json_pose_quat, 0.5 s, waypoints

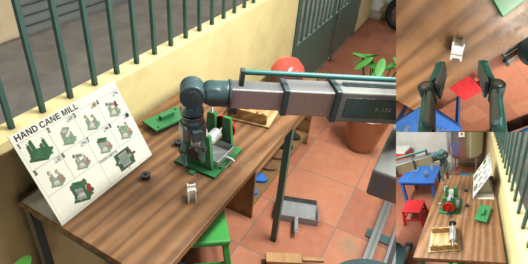R 623 392 147, 0 -1 -100, -61 -80 1, 44. Camera 77 1194 883, 46 -70 -55, -84 -55 0
{"arm": {"position": [0.623, 0.392, 0.147], "rotation": [0.003, 0.948, -0.319, 0.002], "gripper": 0.044}}

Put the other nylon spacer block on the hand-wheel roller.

{"arm": {"position": [0.607, 0.423, 0.090], "rotation": [0.000, 0.906, -0.423, 0.003]}}
